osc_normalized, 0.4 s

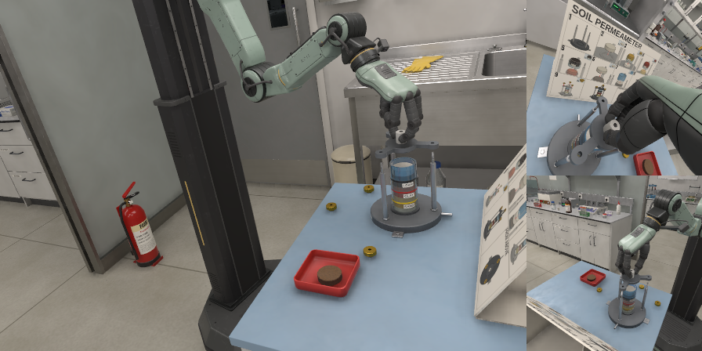R 678 -76 214, 0 0 -100, 94 -33 0, 12, tips 20 41 148, 31 71 150, 8 73 149, -13 52 67. Base. Camera 1067 -914 562, -65 65 -40, 75 64 -19

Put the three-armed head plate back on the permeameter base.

[-0.010, 0.004, -0.090, -0.012, 0.008, -0.037, 1.00, 0.001, -0.008, 0.006, 0.000, 0.000, 0.000, 0.000, 0.000, 0.000, 0.000, 0.000, 0.000, 0.000, 0.000, 0.000]
